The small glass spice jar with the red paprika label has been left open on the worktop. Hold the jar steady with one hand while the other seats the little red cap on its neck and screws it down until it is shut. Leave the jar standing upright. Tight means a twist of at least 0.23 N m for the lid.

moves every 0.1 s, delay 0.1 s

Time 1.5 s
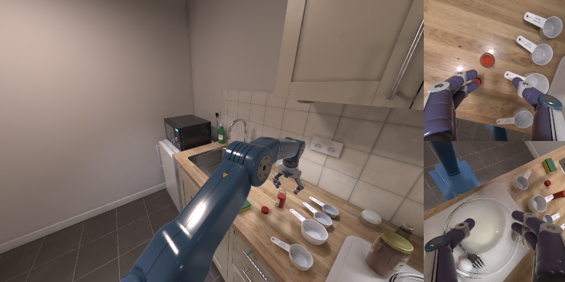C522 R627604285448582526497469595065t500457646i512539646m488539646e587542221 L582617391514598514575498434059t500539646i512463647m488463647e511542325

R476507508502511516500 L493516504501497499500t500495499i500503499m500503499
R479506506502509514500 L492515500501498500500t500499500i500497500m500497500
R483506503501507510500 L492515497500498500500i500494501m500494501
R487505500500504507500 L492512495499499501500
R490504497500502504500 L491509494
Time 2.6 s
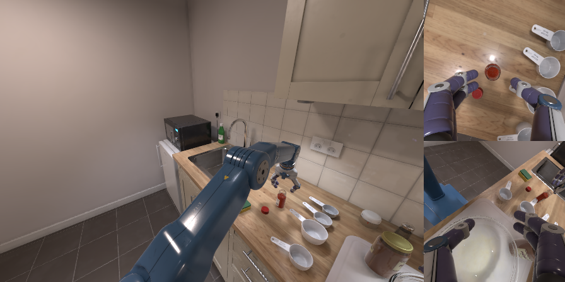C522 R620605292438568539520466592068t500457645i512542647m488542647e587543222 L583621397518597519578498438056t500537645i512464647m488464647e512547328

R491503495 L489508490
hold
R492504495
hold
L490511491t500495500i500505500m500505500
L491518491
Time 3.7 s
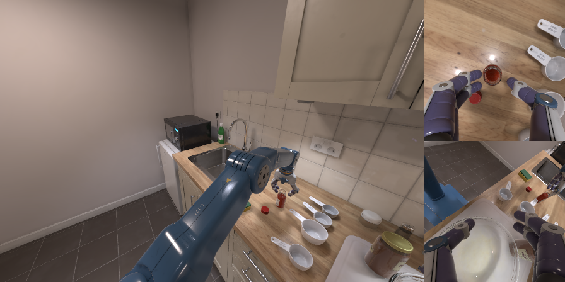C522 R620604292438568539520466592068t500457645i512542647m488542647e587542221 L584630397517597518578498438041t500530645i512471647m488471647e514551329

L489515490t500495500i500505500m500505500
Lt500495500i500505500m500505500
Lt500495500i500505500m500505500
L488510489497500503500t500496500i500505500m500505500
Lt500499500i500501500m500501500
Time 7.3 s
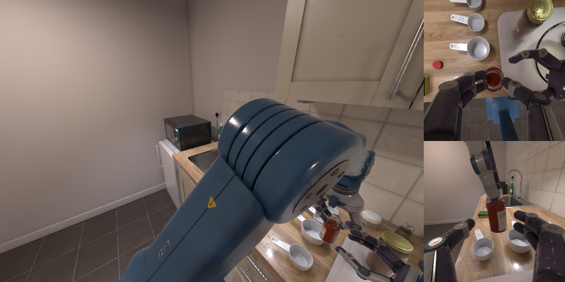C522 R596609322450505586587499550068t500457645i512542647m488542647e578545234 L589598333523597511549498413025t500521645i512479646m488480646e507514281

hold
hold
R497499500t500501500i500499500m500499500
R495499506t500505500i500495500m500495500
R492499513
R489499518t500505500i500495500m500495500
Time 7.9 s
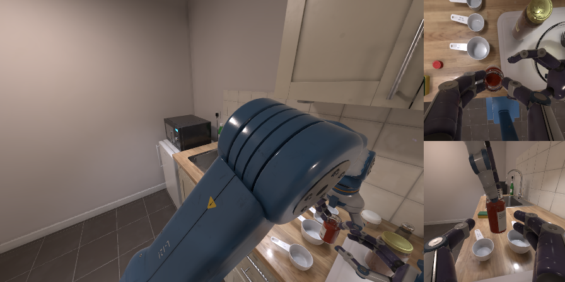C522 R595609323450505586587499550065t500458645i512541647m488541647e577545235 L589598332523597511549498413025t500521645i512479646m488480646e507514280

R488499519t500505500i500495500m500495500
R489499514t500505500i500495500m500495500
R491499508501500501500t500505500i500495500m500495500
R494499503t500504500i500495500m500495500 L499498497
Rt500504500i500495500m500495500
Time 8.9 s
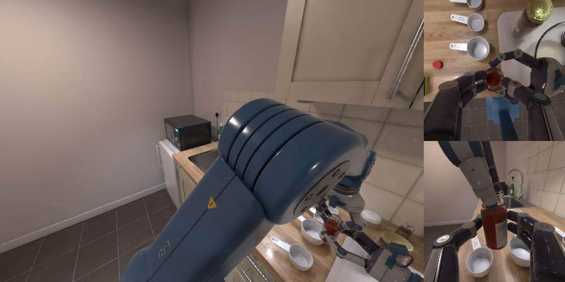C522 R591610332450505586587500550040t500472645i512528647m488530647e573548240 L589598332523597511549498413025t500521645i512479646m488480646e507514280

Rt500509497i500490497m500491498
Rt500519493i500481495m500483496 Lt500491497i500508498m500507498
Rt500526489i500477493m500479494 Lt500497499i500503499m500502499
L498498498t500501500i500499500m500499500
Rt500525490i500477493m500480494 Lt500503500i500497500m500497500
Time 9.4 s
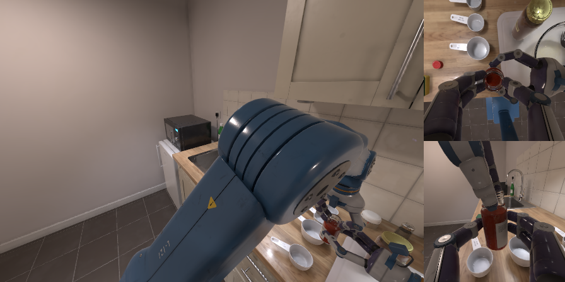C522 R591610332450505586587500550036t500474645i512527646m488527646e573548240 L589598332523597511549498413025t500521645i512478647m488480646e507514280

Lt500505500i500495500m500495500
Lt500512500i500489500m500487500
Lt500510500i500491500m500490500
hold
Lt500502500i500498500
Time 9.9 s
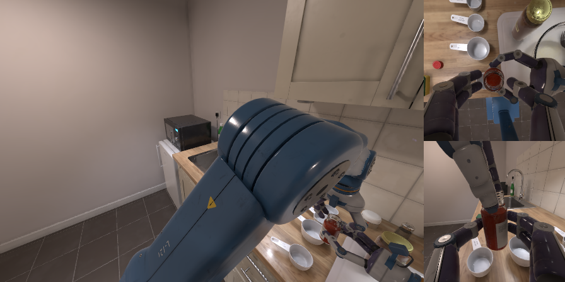C522 R591610332450505586587500550035t500475645i512527646m488527646e573548240 L589598332524597511549498413046t500532645i512469647m488469647e507514280

hold
hold
L497490500t500505500i500495500m500495500
L495481504
L488480517499501501500
L482484532499501502500
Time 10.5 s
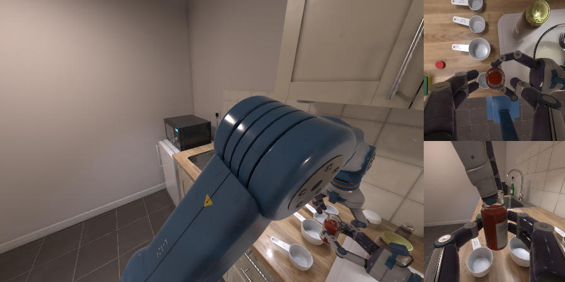C522 R591610332450505586587500550035t500475645i512527646m488527646e573548240 L589594334524597511549498413056t500537645i512464647m488464647e505513281

L478492543499500503500
R497499500500499501500 L477501546499499504500
R497499499500499502500 L477508546499500505500
R497498498500500502500 L477513544499500505500
R497498498500500502500 L477519542499499505500
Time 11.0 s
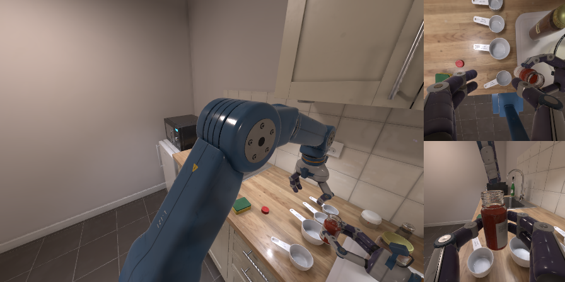C522 R591610331449504586586501551035t500475645i512527646m488527646e574549240 L578591355518598507548498412059t500539645i512462647m488462646e499514301

L478526539499499505500
L480533535499500506500
L483539532499500506500
L485543527499500505500
L487544522499500505500
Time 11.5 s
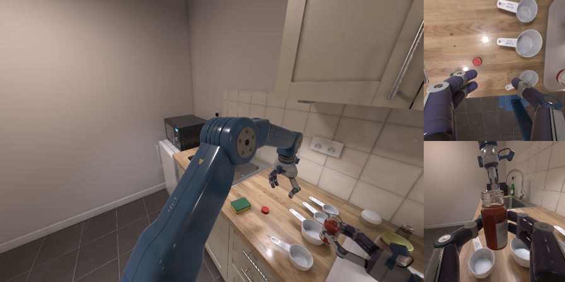C522 R591610331450504586586502550035t500475645i512527646m488527646e574549240 L568607376509600503548499412059t500539645i512462647m488462646e499526320

L488545518499499505500
L489546516499499504500
R497498499 L490541513500500503500
L491537510
L493527507
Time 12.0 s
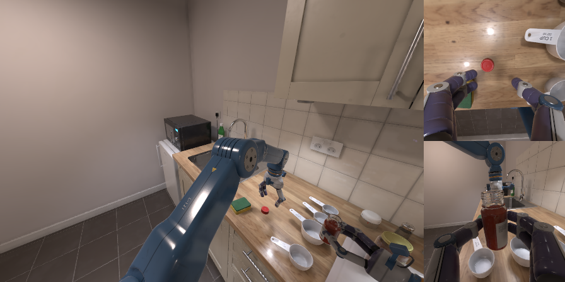C522 R591610331450504586586502550035t500475645i512527646m488527646e573549240 L563632386500600500548499413059t500539645i512462647m488462646e505542330

L494518504
L495508501
L495501499
hold
hold
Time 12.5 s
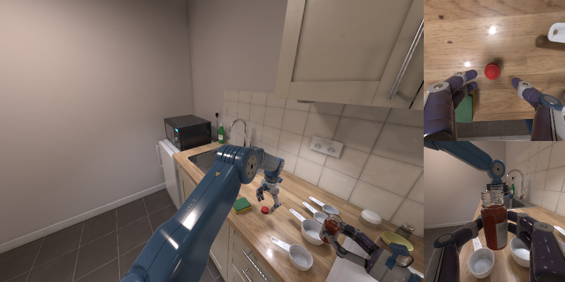C522 R591610332449504586586502550035t500475645i512527646m488527646e573549240 L561641389500600500548500412059t500539645i512462647m488462646e506547333

hold
hold
hold
L497499499
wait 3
L495506499t500495500i500505500m500505500
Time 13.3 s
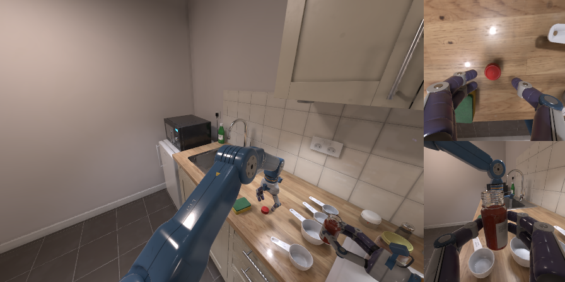C522 R591610332450503586586502550035t500475645i512527646m488527646e573549240 L562641389500600500548500412059t500539645i512462647m488462646e506547333

L495514499
L495520499t500495500i500505500m500505500
L496520499t500495500i500505500m500505500
L496516498t500495500i500505500m500505500
L496510498t500495500i500505500m500505500
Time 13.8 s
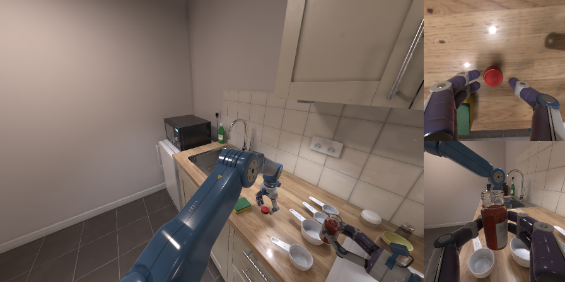C522 R591610331450504586586502550035t500475645i512527646m488527646e573549240 L561649390500600500548500412048t500533645i512468647m488468647e508552334

L495505498t500495500i500505500m500505500
Lt500495500i500505500m500505500
Lt500495500i500505500m500505500
L496500498t500495500i500505500m500505500
Lt500501500i500501500m500505500
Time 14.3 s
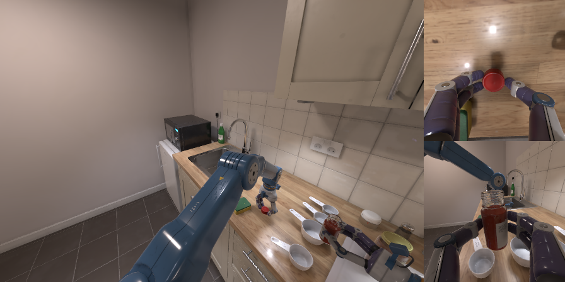C522 R591610332449503586586502550035t500475645i512527646m488527646e574549241 L561652390500600501548500412034t500526645i512474647m488475647e508553335

Lt500495499i500504499m500504499
L496500497499500501500t500484495i500512497m500511497
Lt500474490i500519494m500517494
Lt500474489i500521493m500520493
L495500497500499500500t500474488i500522492m500521492
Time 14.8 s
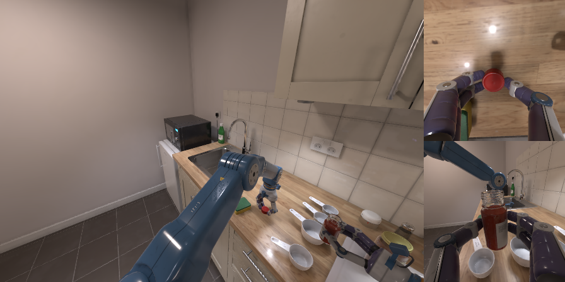C522 R591610332450503586586502550035t500475645i512527646m488527646e573549240 L562652390500600500548500412030t500523645i512476647m488477647e508554334

hold
L495494497t500475489
L495484497
L496471497
L496459495
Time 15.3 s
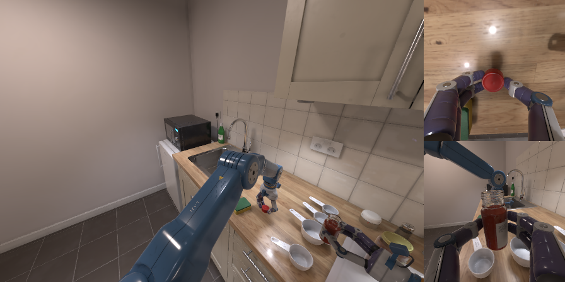C522 R591610331449504586586502550035t500475645i512527646m488527646e573549240 L562649390500600500548500413029t500523645i512476646m488477646e508552334

L495450494
L494448493
L495449491
L497448489
L500451484
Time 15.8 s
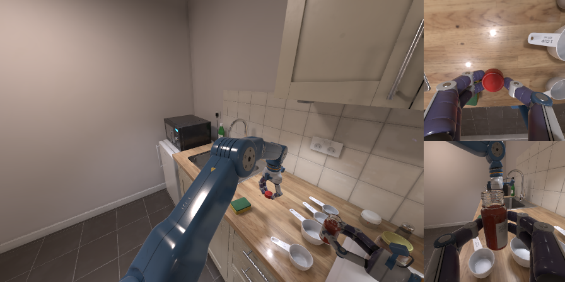C522 R591610332449503586586502551035t500475645i512527646m488527646e574549240 L562622389501600501549500413029t500523645i512476646m488477646e503539330

L502454477
L505458471
L509463464
L512471458499500501500
L515478453
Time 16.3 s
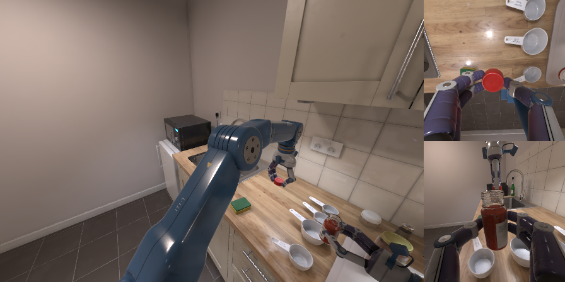C522 R591610332449503586586502550035t500475645i512527646m488527646e574549240 L568596378501600501549501413029t500523645i512476646m488477646e503529320

L518484451
L519490451
L520493450
L520494450
L519498451
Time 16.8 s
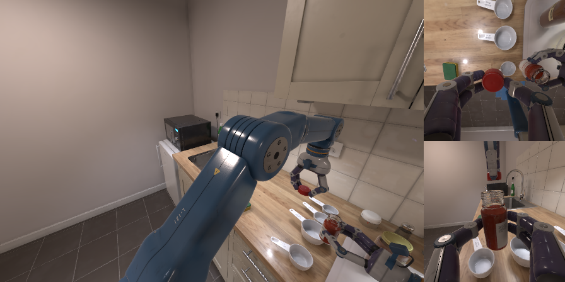C522 R591610332449503586586502550035t500475645i512527646m488527646e573549240 L579588353500600501549501413029t500523645i512476646m488477646e508521303

L518502456499501499500
L514506464
L509509475
L503508486
L499504494
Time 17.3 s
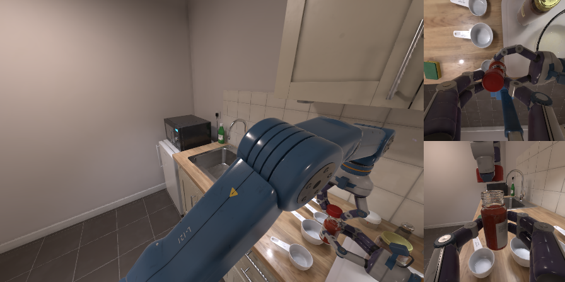C522 R591610332449503586586502550035t500475645i512527646m488527646e573549241 L589590333500600501548501412029t500523645i512476646m488477646e515521290

hold
hold
hold
hold
hold
hold
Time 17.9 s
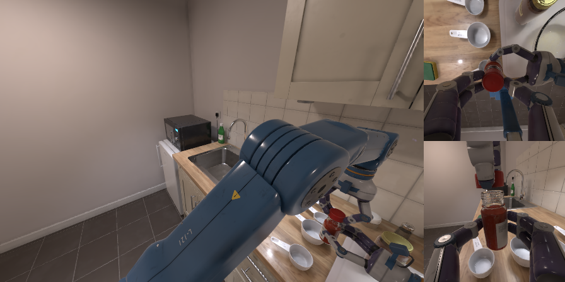C522 R591610332449503586586502550035t500475645i512527646m488527646e573549240 L590591332500600500548500412029t500523645i512476646m488477646e515521289

hold
hold
L499500498
L499501499
L499503498
L498504498500496500500
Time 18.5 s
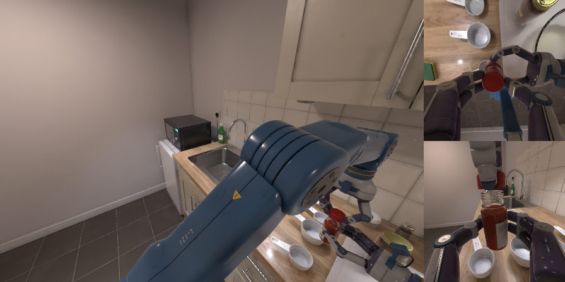C522 R591610332450503586586502550035t500475645i512527646m488527646e573549240 L590592332500600500548500412029t500523645i512476646m488477646e515522290

L498503498500477500500
L498501498500457500500
L497500498500448500500
L497500498500446500500
L498500499500447500500
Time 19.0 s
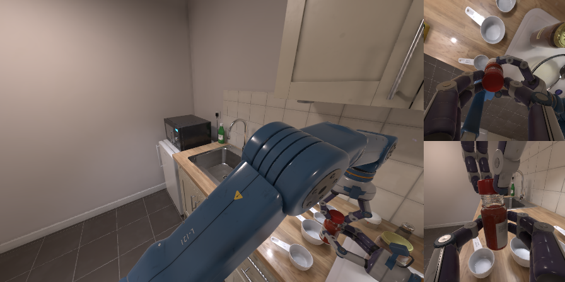C522 R591610332449503586586502550035t500475645i512527646m488527646e573549240 L590593333500600500591500459029t500523645i512476646m488477646e516522290

L498501499500450500500
L497503498500468500500
L497505498
L498504498
L498503498501500499500
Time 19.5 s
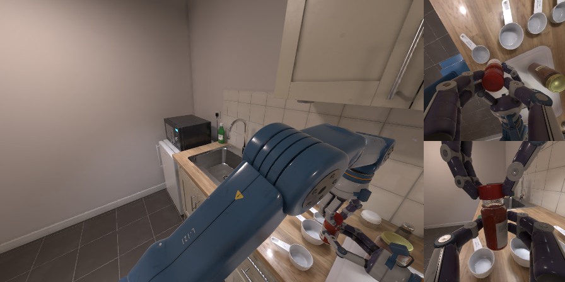C522 R591610332449504586586502550035t500474645i512527646m488527646e573549240 L590595333500600500599500516029t500523645i512476646m488477646e516523290

hold
L497500497
hold
hold
L498500498500513500500
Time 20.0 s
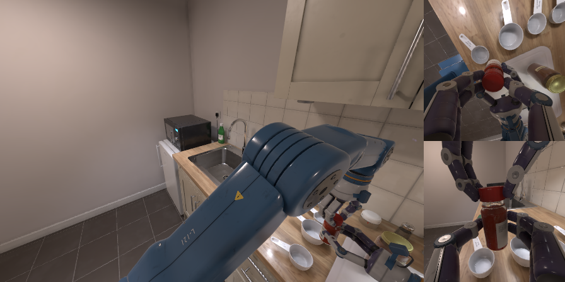C522 R591610332449504586586502551035t500474645i512527646m488527646e574549241 L591596333500600501599500516029t500523645i512476646m488477646e516522290

L498500497500527500500
L497500497500539500500
L497500497500549500500
L497500497500554500500
L497500497500555500500
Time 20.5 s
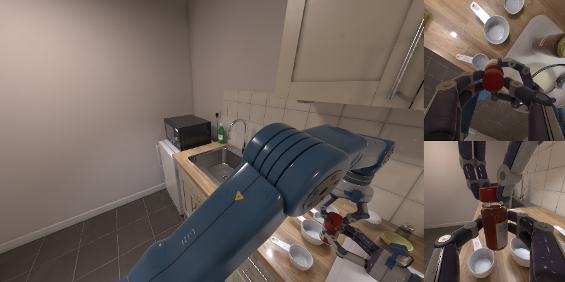C522 R591610332450504586586502550035t500475645i512527646m488527646e573549240 L591596333500600500588500453029t500523645i512476646m488477646e516523290

L497500497500555500500
L497500497500555500500
L497500497500555500500
L497500497500556500500
L497500498500555500500
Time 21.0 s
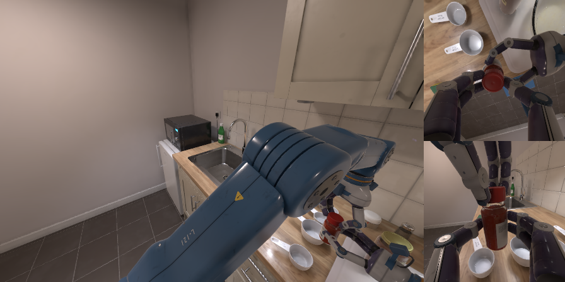C522 R591610331450504586586503550035t500475645i512527646m488527646e573549240 L590596332500600500505500400029t500523645i512476646m488477646e516522289

L496500498500555500500
L496500498500555500500
L497500498500555500500
L497500498499555500500
L497500498499554500500
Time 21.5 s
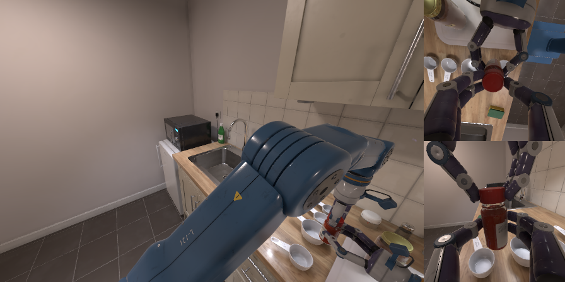C522 R591610331450503586586502550035t500474645i512527646m488527646e574549240 L590596333500600501417501444029t500523645i512476646m488477646e516522289

L497500499500555500500
L497500499500556500500
L497500498500556501500
L498500498501556501500
L498500498501555500500
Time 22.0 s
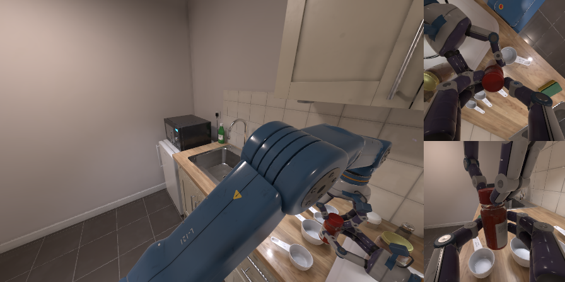C522 R591610331450503586586502550035t500474645i512526646m488527646e573549240 L590596333500600500410500543029t500523645i512476646m488477646e516522290

R498498499500500501500 L498500498500553500500
L498500498500548500500
L497500498500542500500
L497500498500536500500
L497499498501530500500
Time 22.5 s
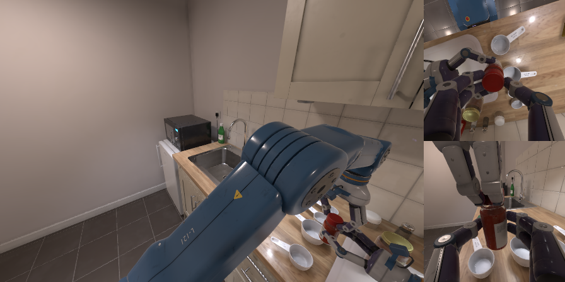C522 R591610332450503587587503550035t500473645i512525646m488526646e573549240 L590597333501600500476500597029t500523645i512476646m488477646e516522290

Rt500527489i500480494m500483496 L498499498501524500500
L498500497500518500500
L497500498500511500500
hold
R496497499 L497499498
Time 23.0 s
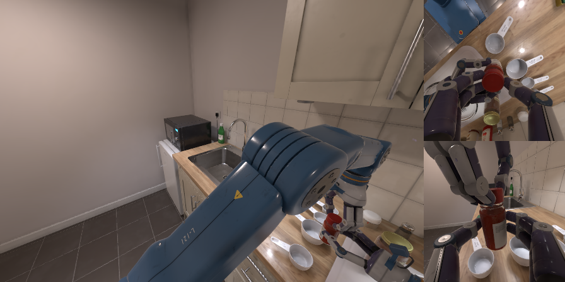C522 R591610332451503587587503549036t500472646i512525646m488526645e573549241 L590597333501600500508500600029t500523645i512476646m488477646e516522290

hold
Rt500521492i500485496m500488497
R497497498t500507498i500495499m500496499
Rt500499500i500501500m500501500 L497499498
R497496499t500498500i500503500m500503500
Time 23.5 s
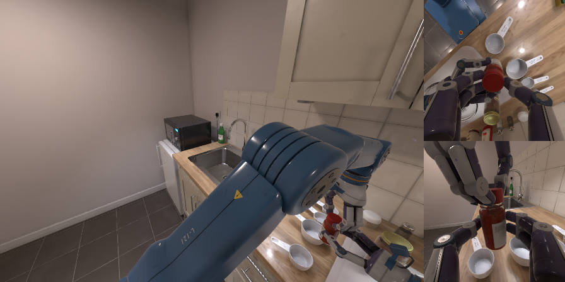C522 R591610331451503587587503549038t500471646i512525646m488526645e573549241 L590597333500600500507500600029t500523645i512476646m488477646e516522290

R496497499t500496499i500505500m500505500 L498499498
Rt500484499i500518500m500518500
Rt500481500i500520501m500519501 L498498498
Rt500487500i500515501m500514501 L496498504
R497499498t500495500i500507500 L494498512500500500500
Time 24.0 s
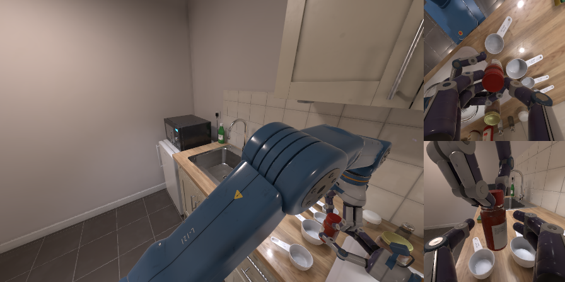C522 R591609332450503586586503550072t500454646i512543647m488544646e573549240 L590597334500600500509500600029t500523645i512476646m488477646e516522290

R499499495 L490500524500498500500
R502498490 L487502535500496500500
R506498483 L486504542500493500500
R510498477 L485507545501490500500
R511498474 L484512544501489500500
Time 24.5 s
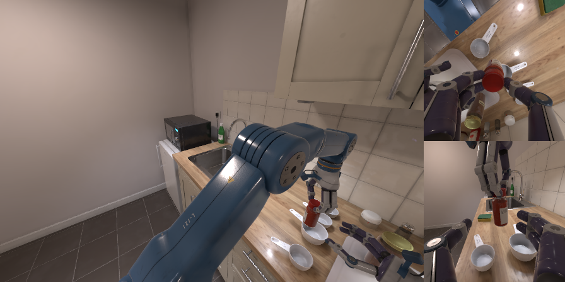C522 R594609326450503586586503550078t500452646i512547647m488547647e576548238 L585598351500600499501501600029t500523645i512476646m488477646e514525302

R511497474 L482518543500489501500
R508498480 L481524540500489501500
R504498487 L481528538500489501500
R501498493 L482533534500489501500
L482538528500490502500
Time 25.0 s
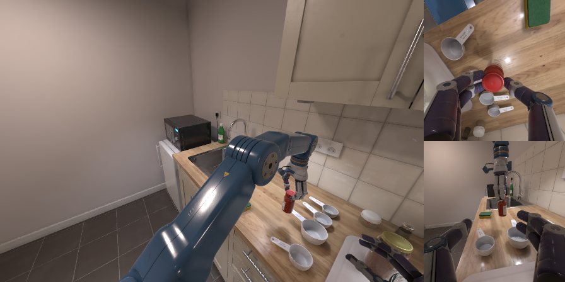C522 R600609316450503586586503550078t500452646i512547647m488547647e582545231 L577610375499600498480501598029t500523645i512476646m488477646e512536319

R498499499 L483541521499492502500
L485542513499494502500
L486536504
L487528496
R497498498 L488521491
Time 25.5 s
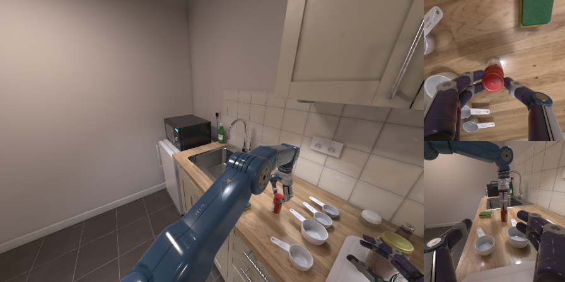C522 R600609316450503586586503550078t500452646i512547647m488547647e582545230 L574627388499600499469501595029t500523645i512476646m488477646e514551329

L488519489
L488514489
hold
hold
hold
hold
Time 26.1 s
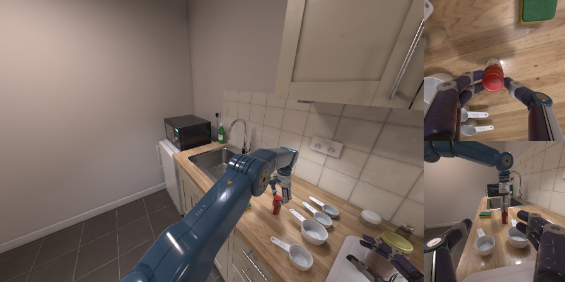C522 R600609316450503586586503550078t500452646i512547647m488547647e582545230 L574631389500600500470500595029t500523645i512476646m488477646e514554330

R498499499
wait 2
Lt500487496i500512497m500511497
L487510487497499503500t500501500i500501500m500501500
Lt500502500i500498500m500498500
Lt500503500i500496500m500496500
Lt500510500i500489500m500489500
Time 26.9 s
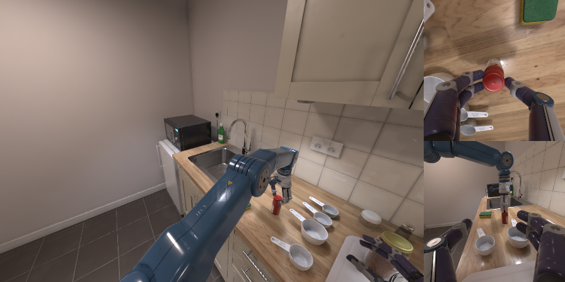C522 R600609316450503586586503550078t500452646i512547647m488547647e582545230 L574630389499600499469501595034t500526645i512474647m488475646e514554330

R498499499 L486509487t500519500i500482500m500482500
L486505487t500514500i500487500m500487500
L486500487i500493500
L485490485i500499500
L483480483498500502500
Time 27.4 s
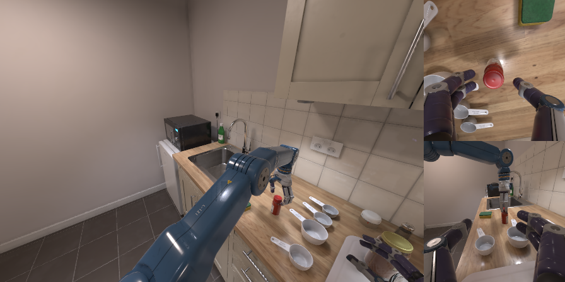C522 R600609316450503586586503550078t500452646i512547647m488547647e582546230 L574627389500600499469500595066t500542645i512459647m488460646e514553330

L479474480499500502500
L476474478499500501500
L478482480499500501500
L483492485
L490499491
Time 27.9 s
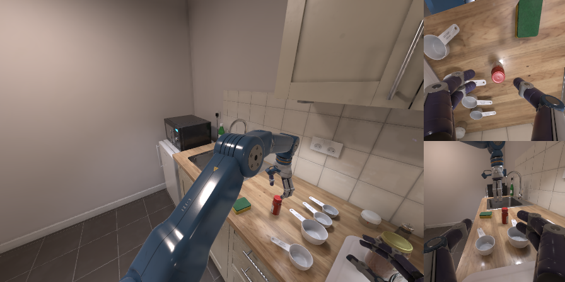C522 R600609317449503586586503550078t500452646i512547647m488547647e582546231 L568612383502600501469499595066t500542645i512459647m488459646e506536325

L494502495
hold
hold
hold
hold
